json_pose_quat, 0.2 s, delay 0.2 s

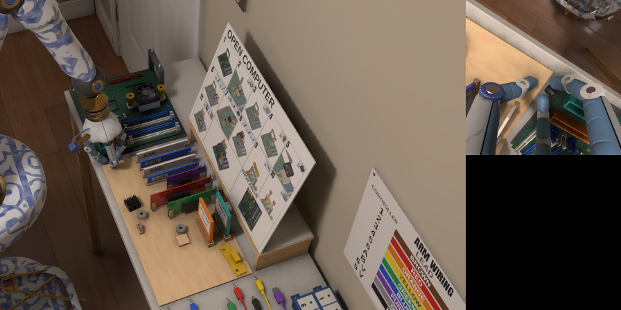R 396 53 19, 9 -17 -98, 1 99 -17, 22, tips 0 -19 146, 17 10 147, -17 9 146. Base. Camera 121 -1083 1516, 29 55 -78, 91 -40 6
{"arm": {"position": [0.396, 0.053, 0.019], "rotation": [0.045, 0.001, 0.995, -0.085], "gripper": 0.022, "thumb": [0.000, -0.019, 0.146], "index": [0.017, 0.010, 0.147], "middle": [-0.017, 0.009, 0.146]}, "base": [0.000, 0.000, 0.000]}

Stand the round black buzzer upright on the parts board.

{"arm": {"position": [0.396, 0.053, 0.018], "rotation": [0.046, 0.001, 0.995, -0.085], "gripper": 0.014, "thumb": [0.000, -0.015, 0.146], "index": [0.013, 0.007, 0.147], "middle": [-0.013, 0.007, 0.146]}}
